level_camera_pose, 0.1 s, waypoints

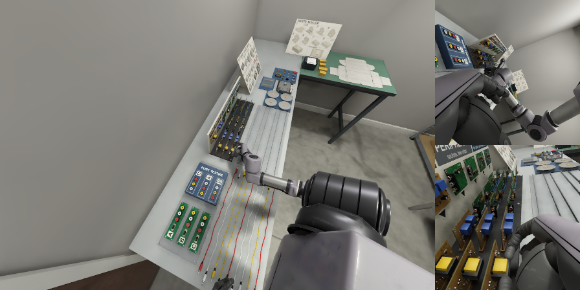R 97 776 456, -60 74 29, 52 9 85, 11, tips 15 27 108, 22 62 109, 5 45 63, -12 42 56, -28 40 51. L 51 570 -166, 92 -22 32, 28 -19 -94, 96, tips 15 12 123, 26 -105 124, 5 -106 125, -16 -106 122, -40 -102 103. Base. Head -57 57. Camera 805, 0 84 54, 100 0 0
R524694364440574529552509585011t500500500i500500500m500500500r500500500l500500500 L513643209592478532528481406096t500500500i500500500m500500500r500500500l500500500 B500500500 E500500

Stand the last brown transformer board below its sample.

R524694364440574530552508585014t500498500i500502500 L513642209 E502500
